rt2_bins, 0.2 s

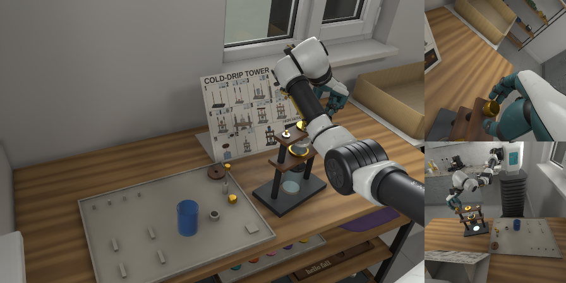R 582 -496 274, 0 1 -100, -11 -99 -1, 34, tips 14 22 124, 24 71 125, 7 71 125, -10 41 60, -22 40 55. Base. Camera 11 274 825, 66 -45 -60, -54 -84 4

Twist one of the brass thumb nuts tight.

0 128 128 128 127 127 169 164 128 128 128 128 128 128 128 128 128 128 126 131 129 127 131 128 128 128
